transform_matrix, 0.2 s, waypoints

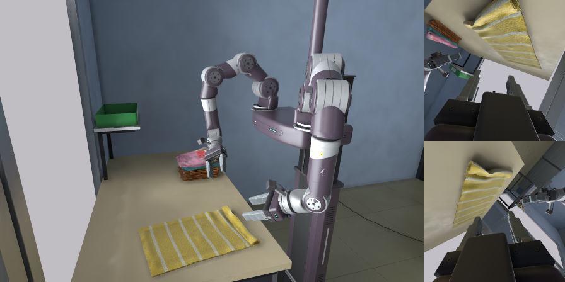R 360 -14 171, 20 81 -55, -68 51 52, 59. L 335 285 170, 55 -69 -47, 63 71 -31, 59. Base. Camera 665 966 639, -26 -92 -30, -96 28 0
right matrix: -0.705 -0.681 0.196 0.360 -0.270 0.514 0.814 -0.014 -0.656 0.521 -0.546 0.171; gripper: 0.059
left matrix: -0.545 0.630 0.553 0.335 0.127 0.714 -0.688 0.285 -0.829 -0.305 -0.470 0.170; gripper: 0.059
base: 0.000 0.000 0.000

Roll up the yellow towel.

right matrix: -0.608 -0.781 0.141 0.359 -0.338 0.416 0.844 -0.014 -0.718 0.466 -0.517 0.171; gripper: 0.062
left matrix: -0.473 0.735 0.486 0.332 0.208 0.629 -0.749 0.286 -0.856 -0.253 -0.451 0.171; gripper: 0.063
